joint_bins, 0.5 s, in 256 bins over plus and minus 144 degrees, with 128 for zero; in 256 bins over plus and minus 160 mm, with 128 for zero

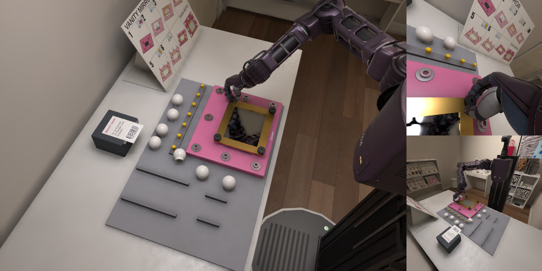R joints 85 56 -116 106 43 -66 106, 489 -272 66, -9 7 -99, 81 -58 -11, 19, tips 13 23 104, 20 55 106, 5 54 105, -8 36 47, -18 35 43. Torso joints 703. Base. Camera 374 517 943, 15 -55 -82, -95 -32 4

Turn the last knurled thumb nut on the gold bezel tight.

136 113 116 114 156 119 166 14 128 128 128 127 128 127 128 128 128 128 128 128 128 128 128 127 128 128 128
